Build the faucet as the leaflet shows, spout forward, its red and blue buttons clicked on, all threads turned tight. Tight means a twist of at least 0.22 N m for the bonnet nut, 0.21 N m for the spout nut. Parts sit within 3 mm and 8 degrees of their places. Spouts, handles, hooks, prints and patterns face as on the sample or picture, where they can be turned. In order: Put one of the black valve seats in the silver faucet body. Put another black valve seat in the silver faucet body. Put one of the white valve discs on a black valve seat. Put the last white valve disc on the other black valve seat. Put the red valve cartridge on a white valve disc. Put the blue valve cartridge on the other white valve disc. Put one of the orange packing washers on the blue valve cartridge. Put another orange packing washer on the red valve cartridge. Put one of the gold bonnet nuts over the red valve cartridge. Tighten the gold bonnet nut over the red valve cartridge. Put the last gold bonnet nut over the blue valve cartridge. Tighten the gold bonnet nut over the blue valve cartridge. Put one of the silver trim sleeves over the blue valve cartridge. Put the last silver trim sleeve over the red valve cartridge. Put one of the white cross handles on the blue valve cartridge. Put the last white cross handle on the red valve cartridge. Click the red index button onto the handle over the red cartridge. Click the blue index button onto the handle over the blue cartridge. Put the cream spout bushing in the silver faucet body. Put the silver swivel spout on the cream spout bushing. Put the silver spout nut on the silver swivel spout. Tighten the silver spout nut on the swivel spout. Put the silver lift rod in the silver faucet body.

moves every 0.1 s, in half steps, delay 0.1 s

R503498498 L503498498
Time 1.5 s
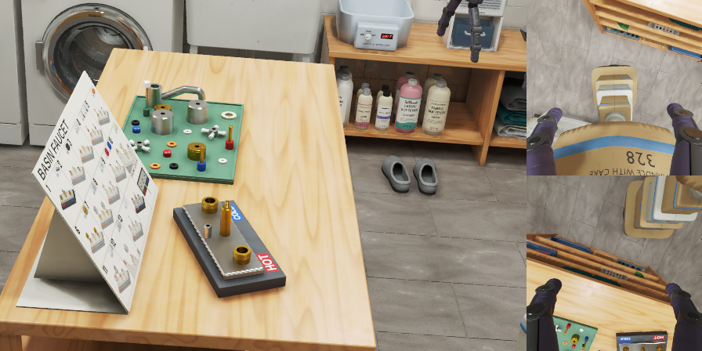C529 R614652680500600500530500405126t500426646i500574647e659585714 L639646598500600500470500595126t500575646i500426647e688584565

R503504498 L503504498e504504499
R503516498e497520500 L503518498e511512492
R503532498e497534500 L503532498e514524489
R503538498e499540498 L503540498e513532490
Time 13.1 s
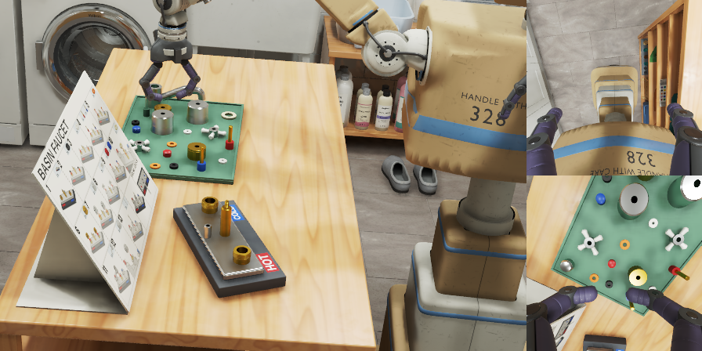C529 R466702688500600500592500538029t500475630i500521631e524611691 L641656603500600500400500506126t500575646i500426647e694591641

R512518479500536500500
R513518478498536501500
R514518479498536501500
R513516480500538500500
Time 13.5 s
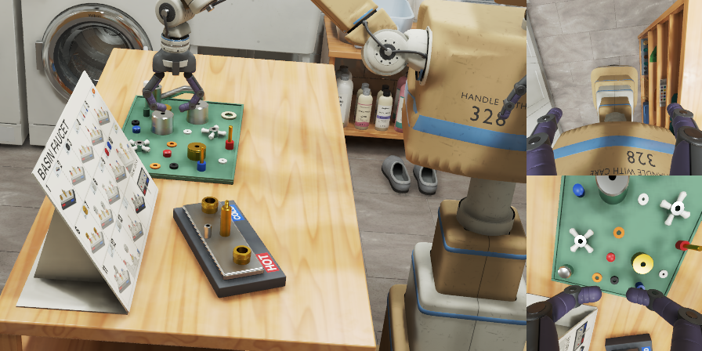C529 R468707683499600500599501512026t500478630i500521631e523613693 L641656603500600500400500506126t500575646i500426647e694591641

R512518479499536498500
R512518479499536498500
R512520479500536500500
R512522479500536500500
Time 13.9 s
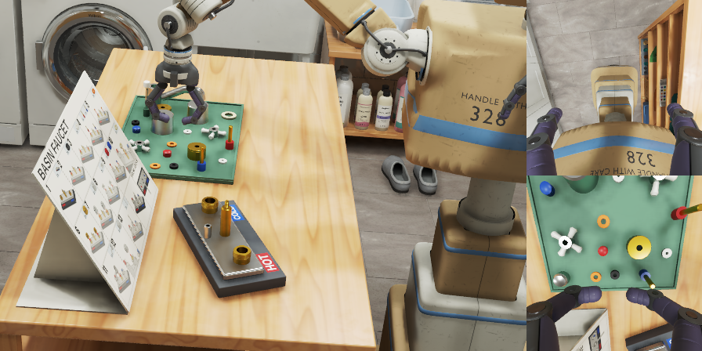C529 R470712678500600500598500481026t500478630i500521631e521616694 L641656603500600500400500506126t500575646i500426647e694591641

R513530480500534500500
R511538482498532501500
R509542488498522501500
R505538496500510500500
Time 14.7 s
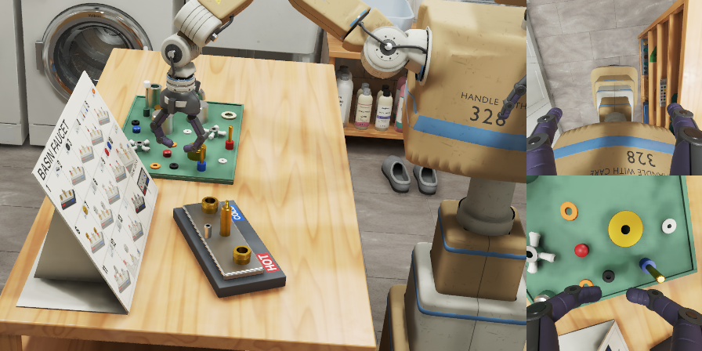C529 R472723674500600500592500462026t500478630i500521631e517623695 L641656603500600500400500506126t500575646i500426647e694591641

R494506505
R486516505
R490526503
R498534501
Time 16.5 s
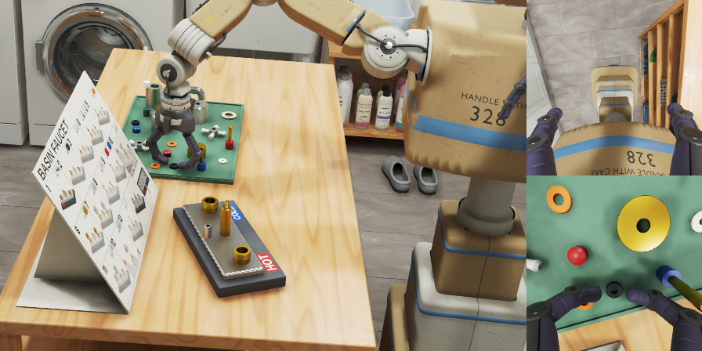C529 R470734674500600500592500462026t500478630i500521631e513630694 L641656603500600500400500506126t500575646i500426647e694591641

R503502500
R501504502
R501496502
hold
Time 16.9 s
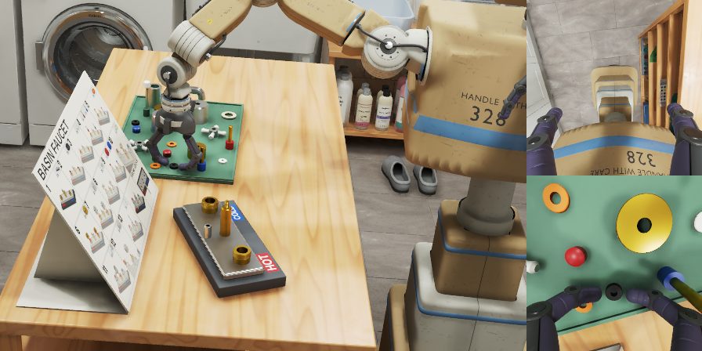C529 R470735674500600500592500462026t500478630i500521631e512631693 L641656603500600500400500506126t500575646i500426647e694591641

hold
hold
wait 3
R503494500
hold
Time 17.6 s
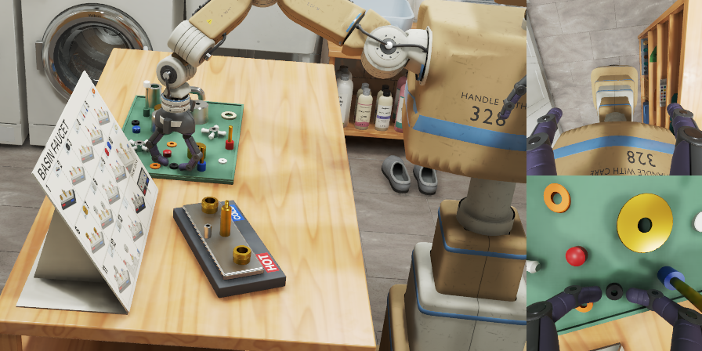C529 R470735674500600500592500462026t500478630i500521631e512630693 L641656603500600500400500506126t500575646i500426647e694591641

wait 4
R502496503
hold
hold
hold
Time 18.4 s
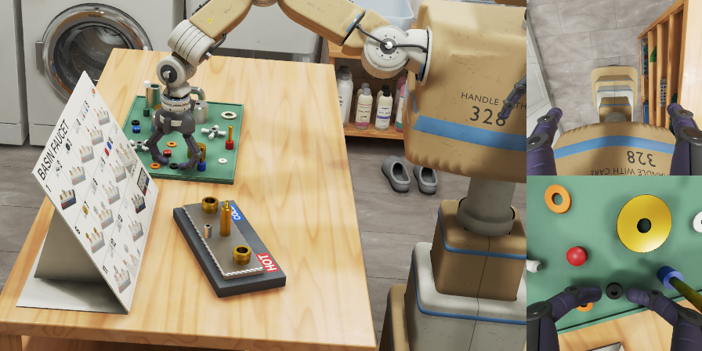C529 R470735674500600500592500462026t500478630i500521631e513630693 L641656603500600500400500506126t500575646i500426647e694591641

Rt500503500i500495500
hold
Rt500503500i500495500
Rt500503500i500495500
Rt500503500i500495500
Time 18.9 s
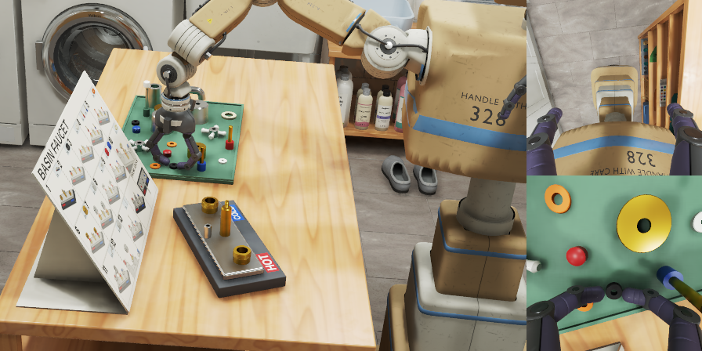C529 R470735674500600500592500462017t500482630i500515631e513630693 L641656603500600500400500506126t500575646i500426647e694591641

Rt500504500i500495500
Rt500501499i500496498
Rt500506496i500488493
Rt500511492i500481487
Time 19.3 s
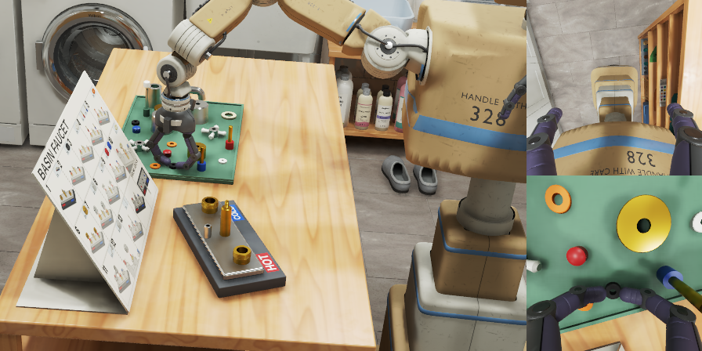C529 R470734674500600500592500462012t500483630i500512630e513630693 L641656603500600500400500506126t500575646i500426647e694591641

Rt500510494i500485490
Rt500512494i500482490
Rt500512493i500482489
Rt500513493i500481488
Rt500513492i500480487
hold
R502488503t500514491i500479486
R502468503
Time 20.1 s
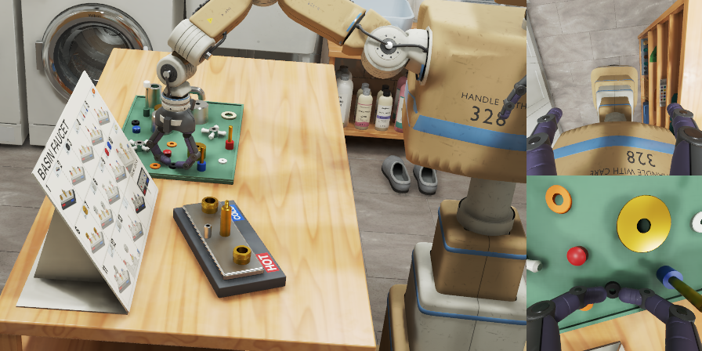C529 R470733674500600500592500462012t500484630i500512630e513630694 L641656603500600500400500506126t500575646i500426647e694591641

R507446490
R516430468
R525434443
R532452423
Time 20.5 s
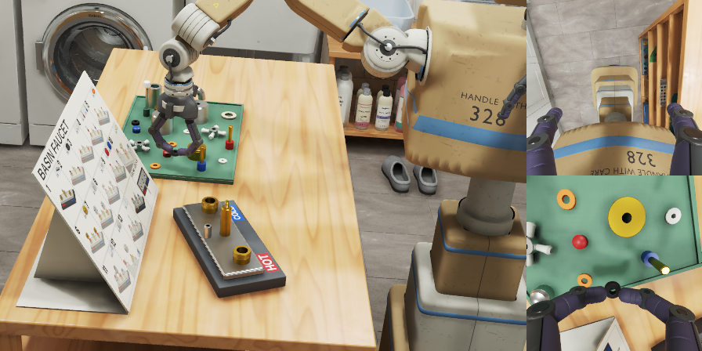C529 R473720665499600500592501462012t500484630i500512630e516623693 L641656603500600500400500506126t500575646i500426647e694591641

R538464408
R540468404
R540470407
R540472404
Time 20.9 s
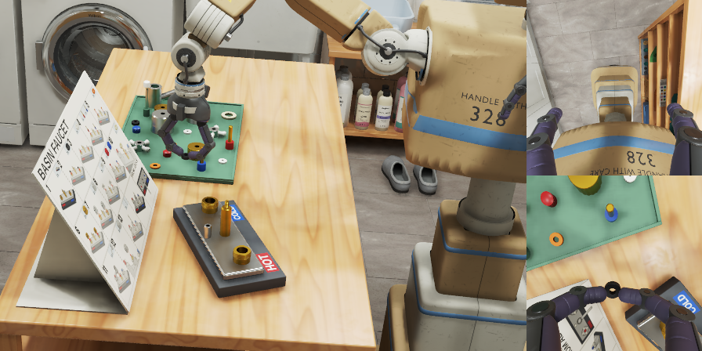C529 R481714645499600500592501462012t500484630i500512630e515621685 L641656603500600500400500506126t500575646i500426647e694591641

R540472404
R541474401
R541474401
R541474401
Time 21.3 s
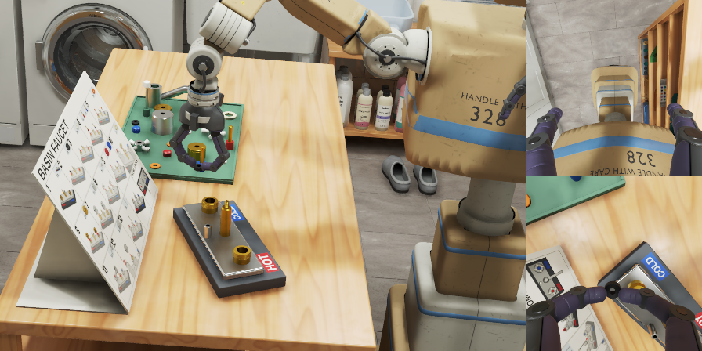C529 R489710626500600501592501462012t500484630i500512630e514620672 L641656603500600500400500506126t500575646i500426647e694591641

R539474403
R539476403
R541478399
R541486401
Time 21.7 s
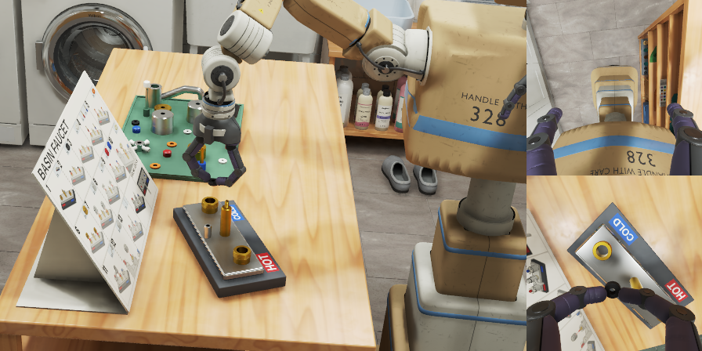C529 R498705601500600501592501462012t500484630i500512630e519618653 L641656603500600500400500506126t500575646i500426647e694591641

R541490401
R539492405
R534494419
R527494439
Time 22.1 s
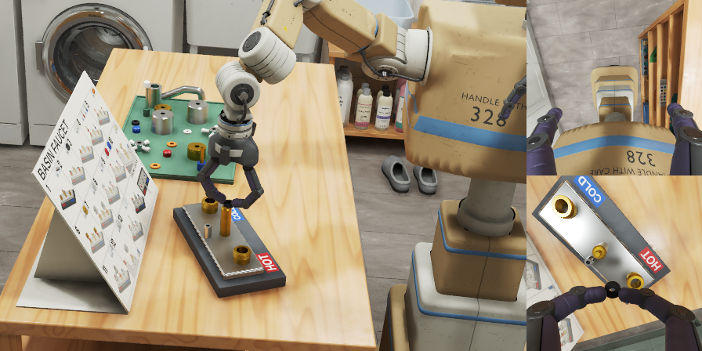C529 R506704582500600501592500462012t500484630i500512630e527618635 L641656603500600500400500506126t500575646i500426647e694591641

R517494462
R509496486
hold
hold
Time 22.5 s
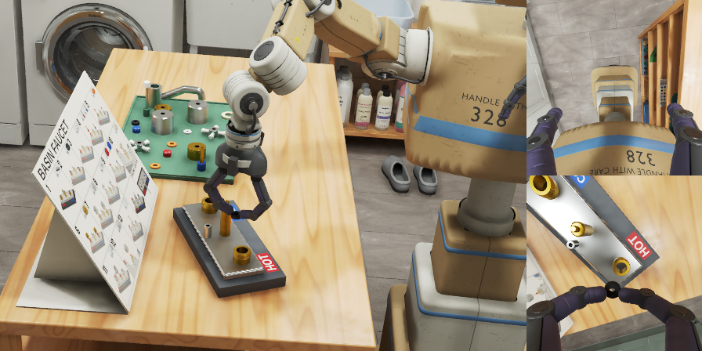C529 R507704579500600500592500462012t500484630i500512630e530619631 L641656603500600500400500506126t500575646i500426647e694591641

R501496502500502500500
R501496502
R502496503
hold
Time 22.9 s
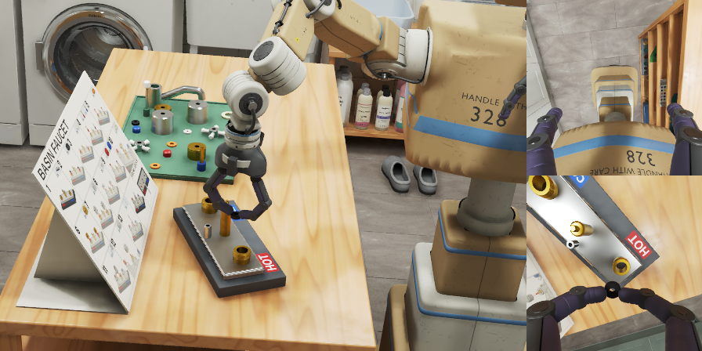C529 R507704578500600500592500461012t500484630i500512630e530620630 L641656603500600500400500506126t500575646i500426647e694591641

R502498503
R507510502
R510528503
R515546504
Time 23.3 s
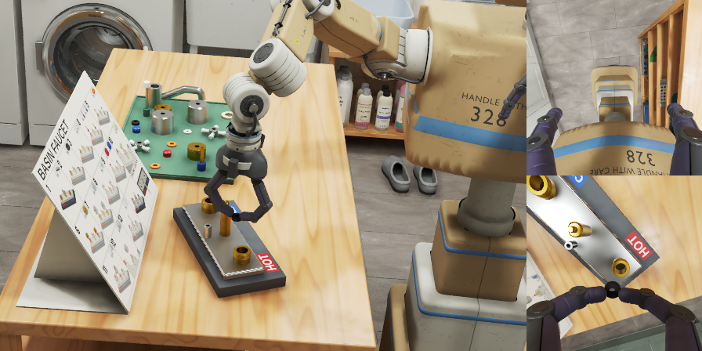C529 R508708579500600500592500461012t500484630i500512630e529621630 L641656603500600500400500506126t500575646i500426647e694591641

R518554504
R515550504
R510536503
R507518502
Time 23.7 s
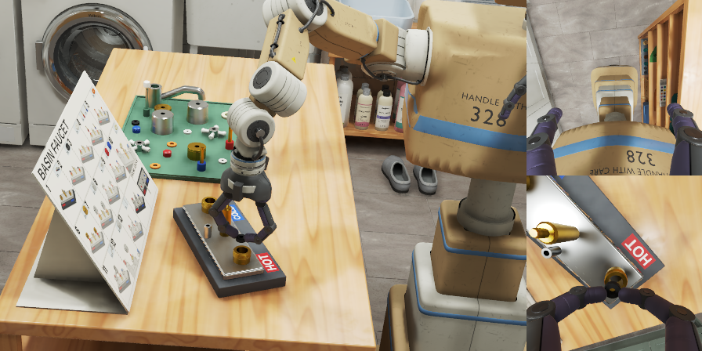C529 R510718579500600501592500461012t500484630i500512630e527626630 L641656603500600500400500506126t500575646i500426647e694591641

hold
hold
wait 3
R503500500
R504502499
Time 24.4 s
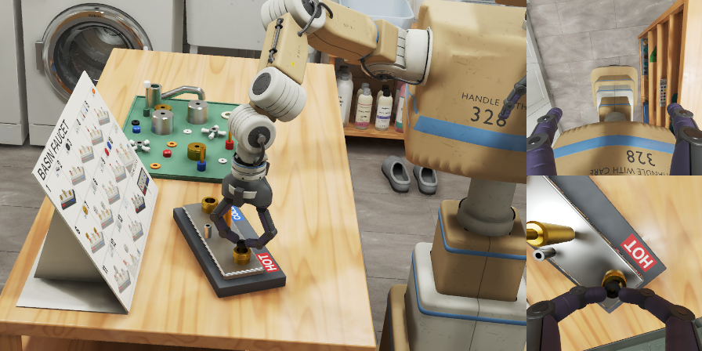C529 R511719579500600500592500461012t500484630i500512630e527626629 L641656603500600500400500506126t500575646i500426647e694591641

R504502499
R503502500
R502502503
R502502503
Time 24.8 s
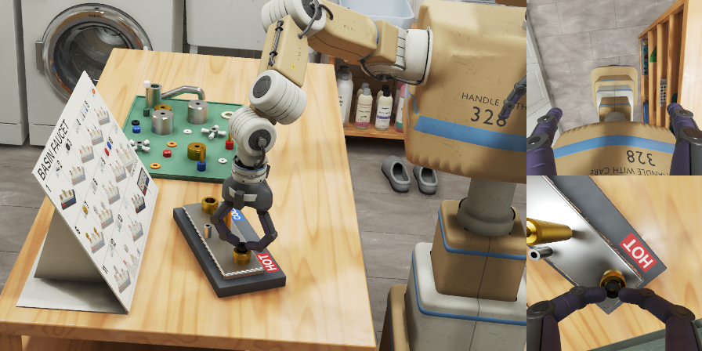C529 R511721578500600500592500461012t500484630i500512630e527627629 L641656603500600500400500506126t500575646i500426647e694591641

R502502503
R502504503
R504504502
R502496503
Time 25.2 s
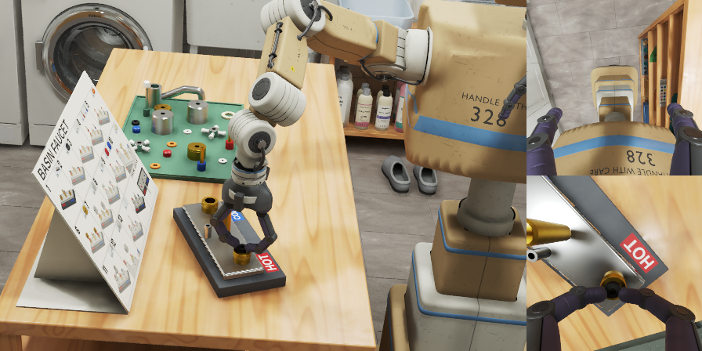C529 R511722578500600500592500461012t500484629i500513630e526627629 L641656603500600500400500506126t500575646i500426647e694591641

hold
hold
R502496503
hold
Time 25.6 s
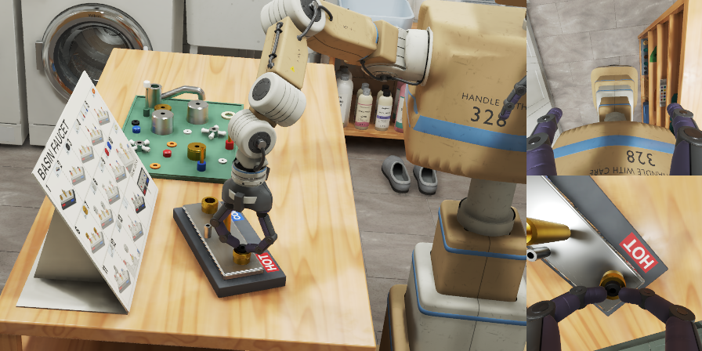C529 R511721578500600500592500461012t500484630i500512631e526627629 L641656603500600500400500506126t500575646i500426647e694591641

hold
hold
R503496500
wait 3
R502498503
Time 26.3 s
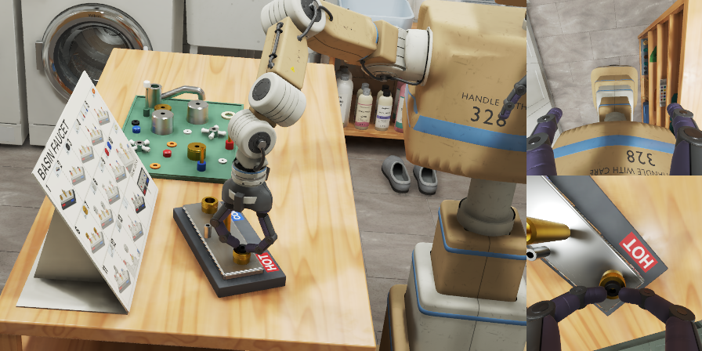C529 R511721578500600500592500461012t500484630i500512631e527627629 L641656603500600500400500506126t500575646i500426647e694591641

R502500503
R502502503
R502496503
hold
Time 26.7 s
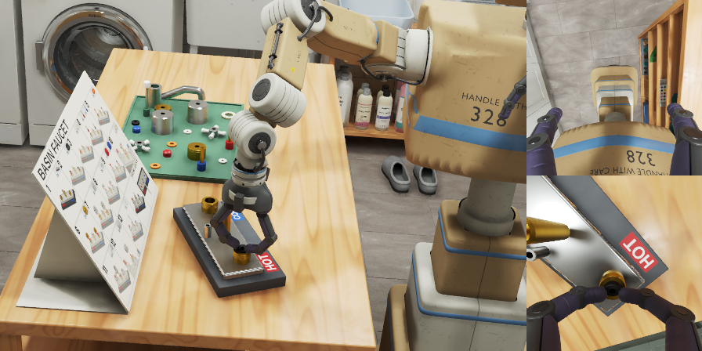C529 R511722578500600500592500461012t500484630i500512631e526627628 L641656603500600500400500506126t500575646i500426647e694591641

hold
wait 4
R504490502
R504486502
R502488503
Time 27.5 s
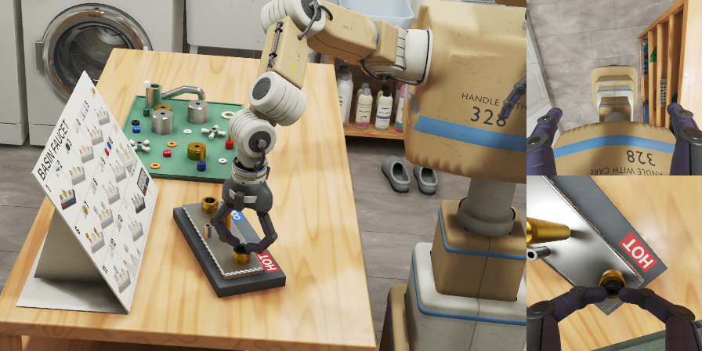C529 R511720578500600500592500461012t500484630i500512631e527627629 L641656603500600500400500506126t500575646i500426647e694591641

hold
hold
hold
R501494502
R500492500
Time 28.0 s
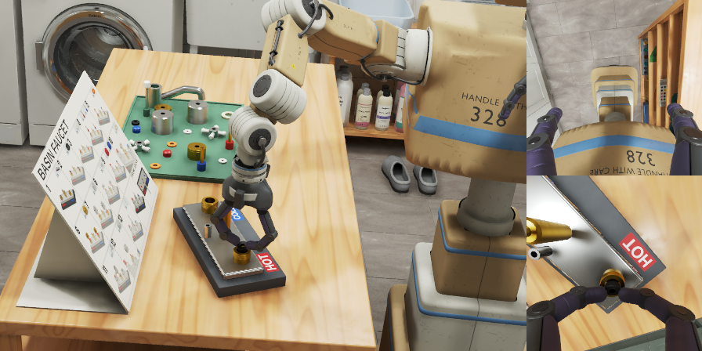C529 R511720578500600500592500461012t500484630i500512631e527626629 L641656603500600500400500506126t500575646i500426647e694591641

R500492497
R499496496
R499498496
R499498498
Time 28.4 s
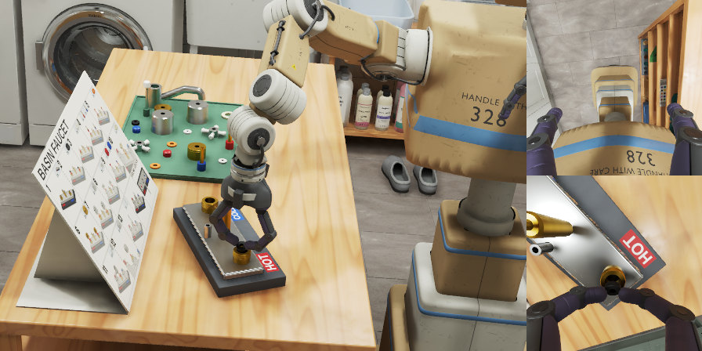C529 R510720577500600500592500461012t500484630i500512631e528627628 L641656603500600500400500506126t500575646i500426647e694591641

R500500500
hold
R504500502
R504500505
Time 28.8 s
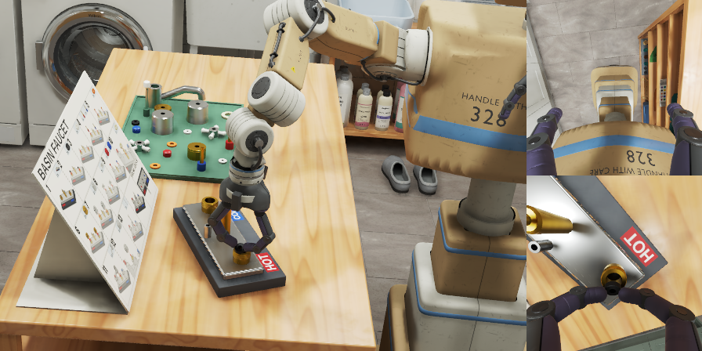C529 R510720576500600500592500461012t500484630i500512631e528627627 L641656603500600500400500506126t500575646i500426647e694591641

R505500506
R505502506
hold
R503504508
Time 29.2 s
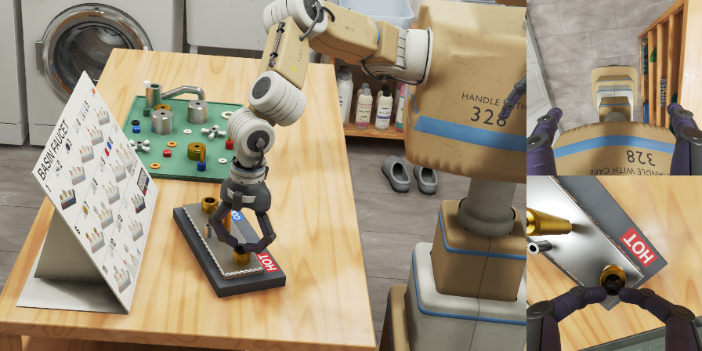C529 R510720577500600500592500461012t500484630i500512630e527627628 L641656603500600500400500506126t500575646i500426647e694591641

hold
hold
hold
hold
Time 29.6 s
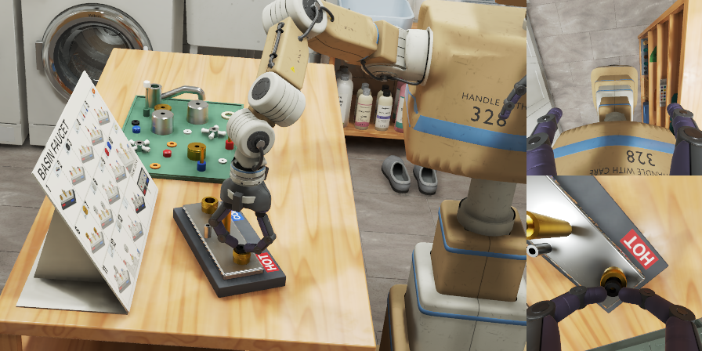C529 R510721577500600500592500461012t500484630i500512631e527627628 L641656603500600500400500506126t500575646i500426647e694591641

hold
R504500502
hold
R505502504
hold
R502500503
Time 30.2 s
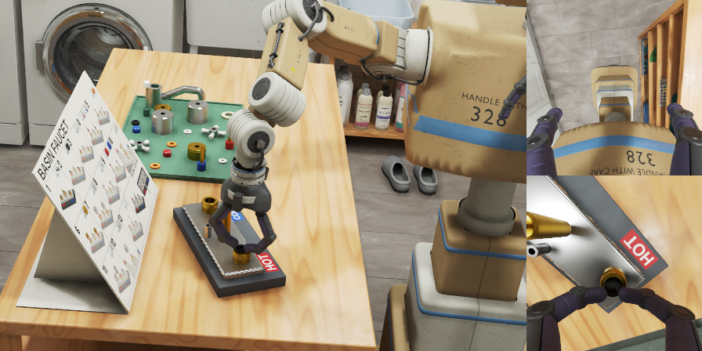C529 R511721577500600500592500461012t500484630i500513631e527627628 L641656603500600500400500506126t500575646i500426647e694591641

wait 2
R502498503
hold
R504496505
hold
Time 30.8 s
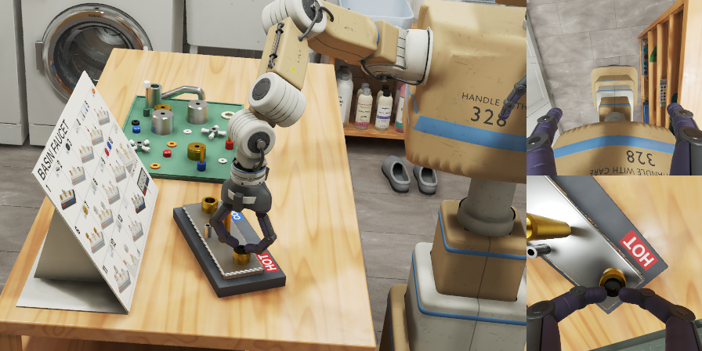C529 R511721578500600500592500461012t500484630i500512631e527627628 L641656603500600500400500506126t500575646i500426647e694591641

R502498503
R502498503
R502498503
R502500503
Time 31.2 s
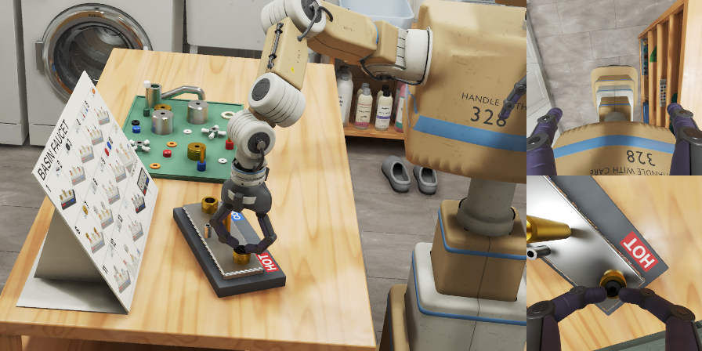C529 R511722578500600500592500461012t500484630i500512631e527627628 L641656603500600500400500506126t500575646i500426647e694591641

hold
hold
hold
R504498502498498501500t500507496i500488494
R504496502498496501500t500499500i500499500
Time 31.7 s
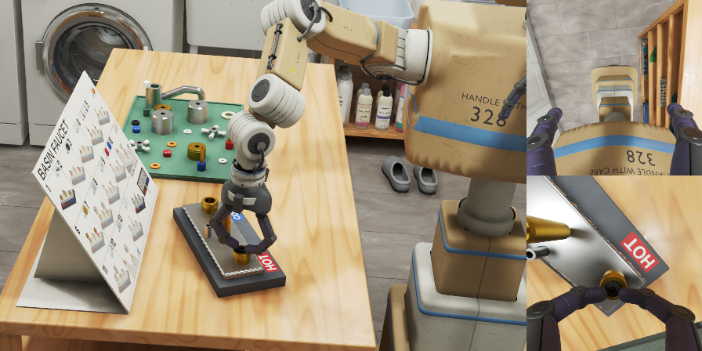C529 R511722578500600500592500462012t500484630i500512631e526628629 L641656603500600500400500506126t500575646i500426647e694591641

R501496502500494500500t500498500i500502500
Rt500496500i500505500
R502496503500496500500t500494500i500509500
R502496503500496500500t500496500
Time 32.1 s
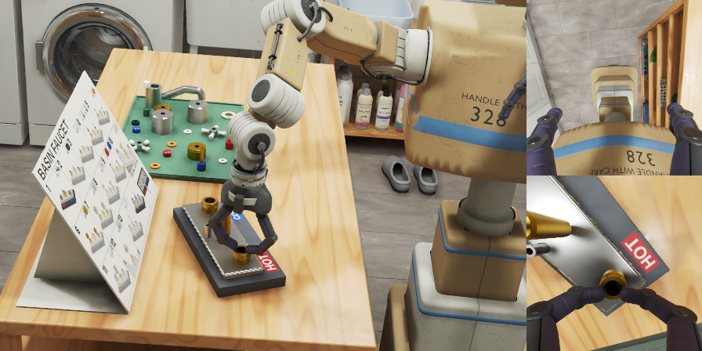C529 R511722578500600500594500465023t500479630i500518631e527627628 L641656603500600500400500506126t500575646i500426647e694591641

R502496503
hold
hold
Rt500501500
R502492503
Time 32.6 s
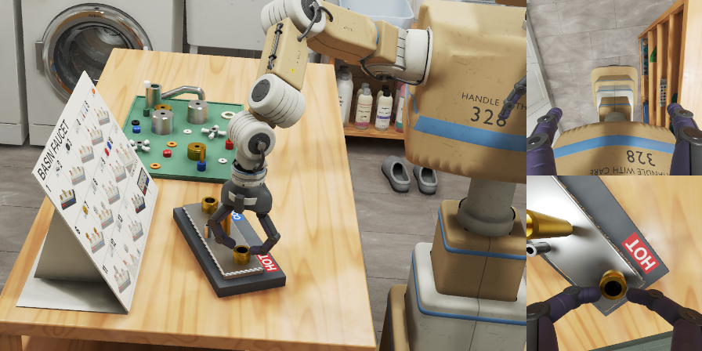C529 R511722578500600500594500466027t500478630i500521631e527627628 L641656603500600500400500506126t500575646i500426647e694591641

R497478510500502500500
R491462522500508500500
R480448543500520500500
R468442564500528500500
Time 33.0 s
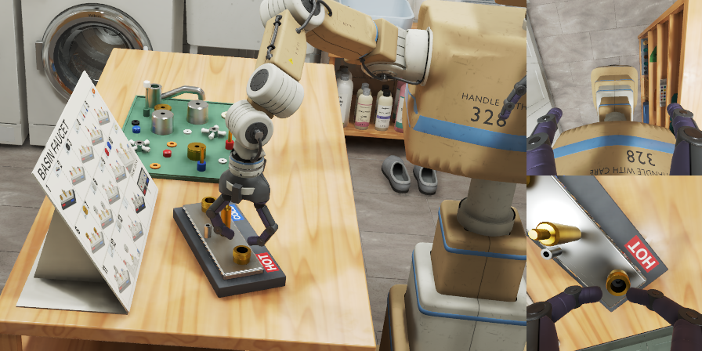C529 R508715582500600500591500459026t500479630i500521631e525624634 L641656603500600500400500506126t500575646i500426647e694591641

R461442575500534500500
R456450578500536500500
R456468578503536500500
R458484580503538500500
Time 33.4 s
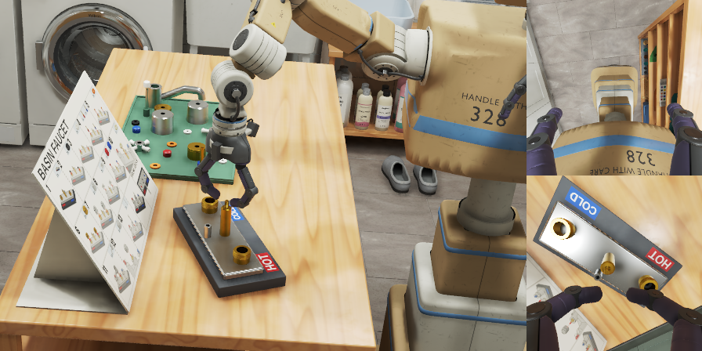C529 R497705600500600499575499434026t500479630i500521631e519620649 L641656603500600500400500506126t500575646i500426647e694591641

R458494580501538502500
R458498580501538502500e483504553
R456500581503538500500e492498549
R458500580503538500500e495498546
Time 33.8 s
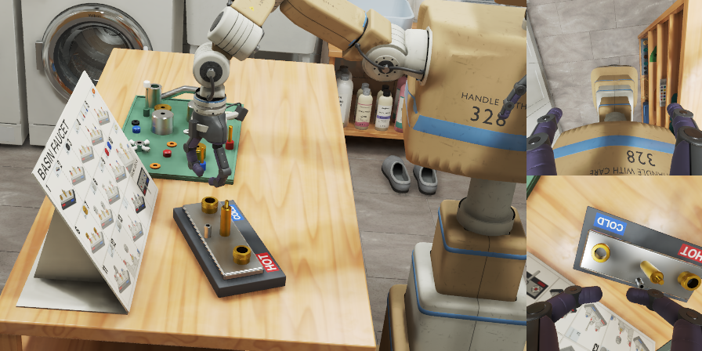C529 R489706615500600499557499418026t500479630i500521631e514621662 L641656603500600500400500506126t500575646i500426647e694591641

R458502580501536502500e494504545
R458500580501536502500e499498541
R458500580501538502500e499500538
R458498580501538502500e497506535
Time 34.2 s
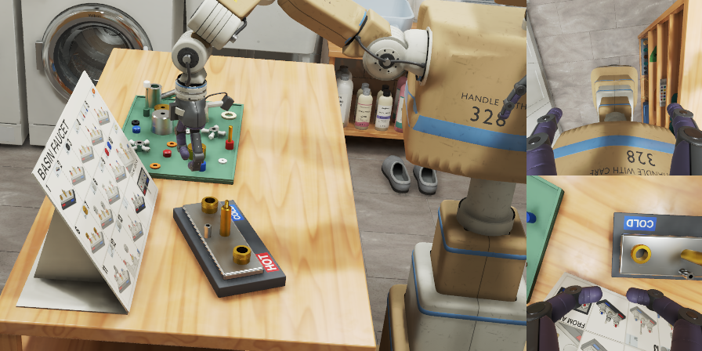C529 R478707634500600499529499404026t500479630i500521631e514621673 L641656603500600500400500506126t500575646i500426647e694591641

R456500581501538502500e496512531
R456500578501536502500e497512525
R458500577501536502500e494512519
R459500579500536500500e494512515
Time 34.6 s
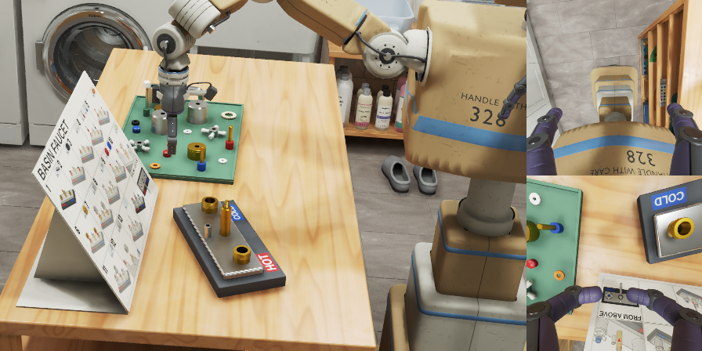C529 R469707648500600499505499400026t500479630i500521631e513623680 L641656603500600500400500506126t500575646i500426647e694591641

R458500580500536500500
R459500579501536502500
R458502580503538500500
R458502580503538500500
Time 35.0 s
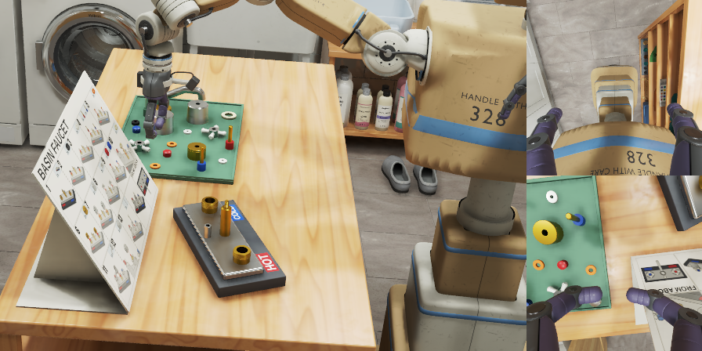C529 R458708667501600499474500404026t500479630i500521631e511627682 L641656603500600500400500506126t500575646i500426647e694591641

R458500580501536502500
R458500577501536502500
R460502576501536502500
R460502573501534502500
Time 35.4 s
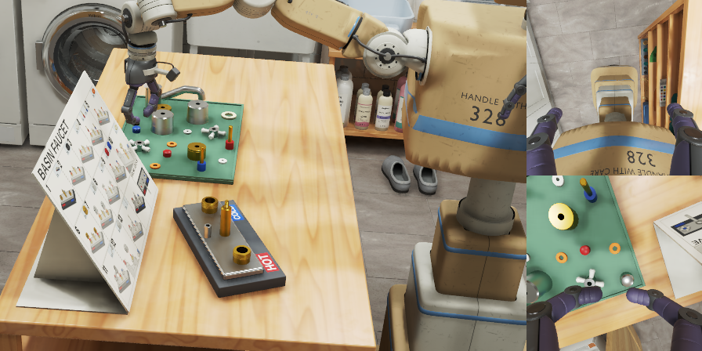C529 R448709683501600499449500414026t500479630i500521631e507636677 L641656603500600500400500506126t500575646i500426647e694591641

R469498559501526502500
R480496543501520502500
R491496522
hold
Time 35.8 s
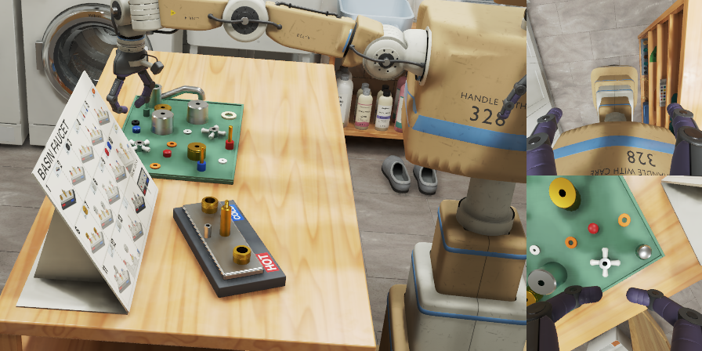C529 R444709691500600500439500421026t500479630i500521631e505646676 L641656603500600500400500506126t500575646i500426647e695591641

hold
hold
hold
hold
R507498502
